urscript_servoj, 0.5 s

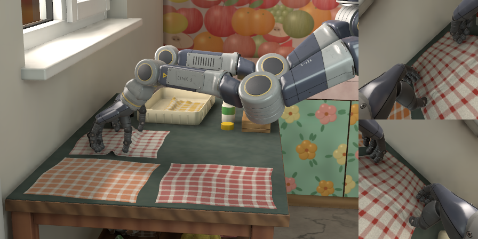R joints -24 66 46 38 -35 -57 -11, 734 -88 796, 1 0 -100, 99 11 1, 52, tips 15 13 125, 21 80 125, 4 80 126, -12 81 122, -28 83 110. L joints 9 69 -56 39 40 -56 19, 735 106 797, 1 0 -100, -99 13 -1, 52, tips 15 -13 124, 21 -80 125, 4 -81 125, -13 -81 122, -28 -82 109. Torso joints 479. Base. Camera 370 1571 1278, 12 -96 -26, -99 -13 0
servoj([-0.4152, 1.1602, 0.8058, 0.6655, -0.6115, -1.0004, -0.1922]) # right
rq_move(117) # right
set_thumb([0.015, 0.013, 0.125]) # right
set_index([0.021, 0.080, 0.125]) # right
set_middle([0.004, 0.080, 0.126]) # right
set_ring([-0.012, 0.081, 0.122]) # right
set_little([-0.028, 0.083, 0.110]) # right
servoj([0.1492, 1.2002, -0.9846, 0.6820, 0.6912, -0.9847, 0.3338]) # left
rq_move(116) # left
set_thumb([0.015, -0.013, 0.124]) # left
set_index([0.021, -0.080, 0.125]) # left
set_middle([0.004, -0.081, 0.125]) # left
set_ring([-0.013, -0.081, 0.122]) # left
set_little([-0.028, -0.082, 0.109]) # left
set_torso([0.479])
set_base([0.000, 0.000, 0.0000])

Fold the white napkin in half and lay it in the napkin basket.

servoj([-0.4099, 1.1555, 0.8045, 0.6495, -0.6111, -0.9854, -0.1871]) # right
set_thumb([0.015, 0.014, 0.124]) # right
set_index([0.021, 0.080, 0.126]) # right
set_ring([-0.012, 0.080, 0.122]) # right
set_little([-0.028, 0.083, 0.109]) # right
servoj([0.1423, 1.1951, -0.9830, 0.6628, 0.6912, -0.9689, 0.3273]) # left
set_middle([0.004, -0.080, 0.125]) # left
set_little([-0.028, -0.082, 0.110]) # left
